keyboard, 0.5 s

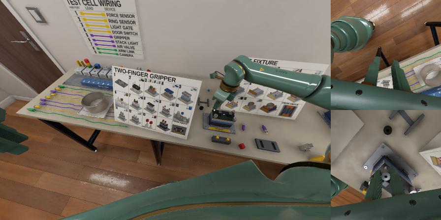R 262 434 357, 1 100 0, 72 -1 69, 17. L -348 256 95, 0 100 0, -62 0 79, 25. Base. Camera 553, 0 80 61, 100 0 0

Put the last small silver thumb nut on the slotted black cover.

R> a1 f10 s1 x17
